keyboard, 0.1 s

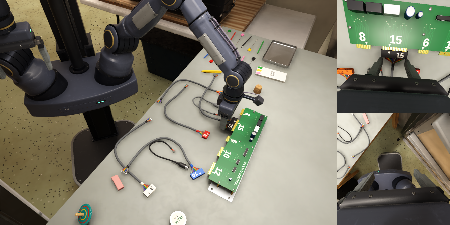R -390 405 506, 0 100 0, -95 0 -32, 110. L 223 698 566, 2 100 -1, -52 0 -85, 60. Camera 739, 0 76 65, 100 0 0

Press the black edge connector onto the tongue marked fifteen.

L> d2 s2
